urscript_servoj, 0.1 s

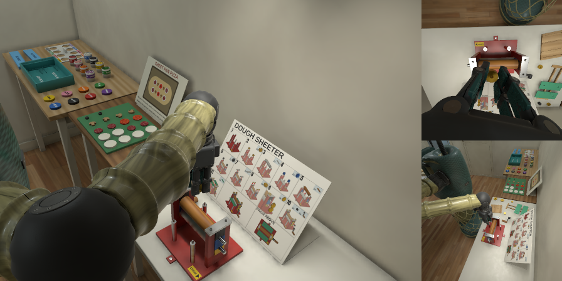R joints 133 55 50 121 -71 -76 -120, 617 -266 292, 0 1 -100, 9 100 1, 21. Torso joints 717. Base. Camera 341 -882 913, 36 73 -58, 91 -42 3
servoj([2.3239, 0.9605, 0.8669, 2.1106, -1.2375, -1.3222, -2.0890])
rq_move(208)
set_torso([0.717])
set_base([0.000, 0.000, 0.0000])

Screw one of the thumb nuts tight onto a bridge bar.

servoj([2.3072, 1.0114, 0.8135, 2.0943, -1.2988, -1.3093, -2.0896])
rq_move(233)
set_base([0.000, 0.000, -0.0003])
